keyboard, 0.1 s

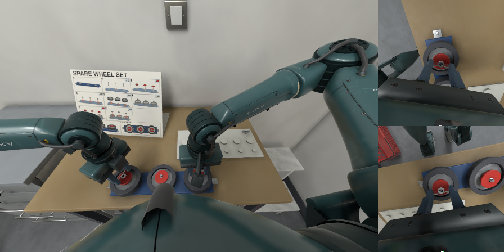R 31 399 191, 0 100 0, -100 0 -8, 38. L -219 399 181, 0 100 0, 35 0 94, 38. Base. Head -10 45. Camera 484, 0 70 71, 100 0 0

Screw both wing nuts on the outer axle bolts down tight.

R> z10 L> w1 z15
